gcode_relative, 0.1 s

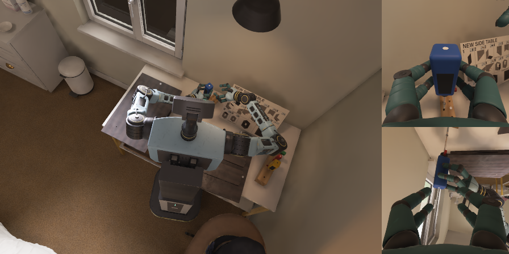R 519 -151 1118, 43 69 -58, -89 44 -13, 50, tips 18 -33 131, 19 33 131, -19 33 131, -19 -33 131. L 578 -82 1025, 72 -64 -26, -67 -75 0, 34, tips 19 25 131, 19 -26 130, -19 -26 130, -19 25 131. Base. Camera -350 6 2448, 41 -1 -91, 15 -98 8

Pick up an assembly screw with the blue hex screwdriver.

T1 G91 G1 X-10.3 Y9.1 Z20.0 A5.2 B-0.2 C3.5 S50.2
T2 G91 G1 X0.0 Y0.0 Z0.0 A0.0 B0.0 C0.0 S19.3
